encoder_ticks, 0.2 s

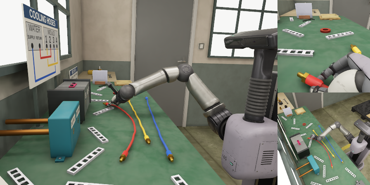R joints 151 30 8 89 83 70 -13, 570 -431 876, 66 -35 -66, -45 -89 2, 4, tips 13 27 104, 13 49 105, 6 37 54, -9 36 48. Torso joints 502. Base. Camera 565 587 1184, -14 -96 -23, -99 14 4
3772,2391,2140,3057,2991,2842,1895,4,13,27,104,13,49,105,6,37,54,-9,36,48,502,0,0,2048

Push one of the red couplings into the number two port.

3893,2416,2121,3124,2980,2839,1838,0,15,44,98,16,31,97,6,38,52,-9,36,47,502,0,0,2048
